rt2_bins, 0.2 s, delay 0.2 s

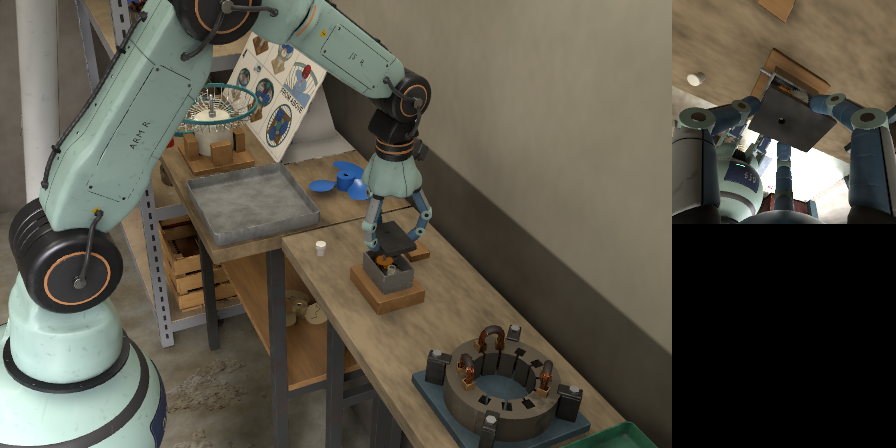R 447 158 967, -1 0 -100, 23 -97 0, 60, tips 0 -36 146, 33 20 146, -34 19 146. Base. Camera 143 -825 1659, 18 81 -55, 98 -20 2

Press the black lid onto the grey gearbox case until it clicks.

0 128 128 124 128 128 128 174 128 128 128 128 128 128 128 128 128 128 128 128
